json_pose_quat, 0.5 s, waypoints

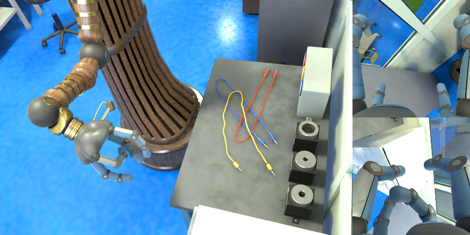R 483 -771 472, 80 4 -60, 38 -80 46, 0, tips 0 -30 179, 47 0 179, 0 -27 119, -47 0 179. L 576 480 550, 83 5 -56, 5 -100 -1, 195, tips 0 110 179, 110 0 179, 0 -110 179, -110 0 179. Camera 886 -1081 1282, -36 49 -80, 90 41 -15
{"right": {"position": [0.483, -0.771, 0.472], "rotation": [0.123, 0.847, 0.287, 0.430], "gripper": 0.000, "thumb": [0.000, -0.030, 0.179], "index": [0.047, 0.000, 0.179], "middle": [0.000, -0.027, 0.119], "ring": [-0.047, 0.000, 0.179]}, "left": {"position": [0.576, 0.480, 0.550], "rotation": [0.017, -0.883, -0.019, -0.469], "gripper": 0.195, "thumb": [0.000, 0.110, 0.179], "index": [0.110, 0.000, 0.179], "middle": [0.000, -0.110, 0.179], "ring": [-0.110, 0.000, 0.179]}}

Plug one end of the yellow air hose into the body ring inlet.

{"right": {"position": [0.582, -0.720, 0.479], "rotation": [0.155, 0.799, 0.464, 0.350], "middle": [0.000, -0.026, 0.114]}, "left": {"position": [0.576, 0.480, 0.549], "rotation": [0.017, -0.883, -0.020, -0.469]}}
